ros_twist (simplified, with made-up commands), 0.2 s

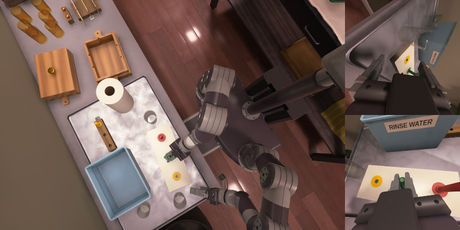R 403 -2 89, 75 10 -65, 13 -99 0, 15. L 355 213 74, 65 -46 -60, 46 -39 80, 94. Base. Camera 358 -48 1123, -8 -13 -99, -86 51 1

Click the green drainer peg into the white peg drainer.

right_twist: {linear: {x: -0.001, y: -0.001, z: -0.003}, angular: {x: 0.00, y: 0.00, z: 0.00}}
right_gripper: {position: 0.049}
left_twist: {linear: {x: 0.000, y: 0.000, z: 0.000}, angular: {x: 0.00, y: 0.00, z: 0.00}}
left_gripper: {position: 0.094}
cmd_vel: {linear: {x: 0.000, y: 0.000}, angular: {z: 0.00}}
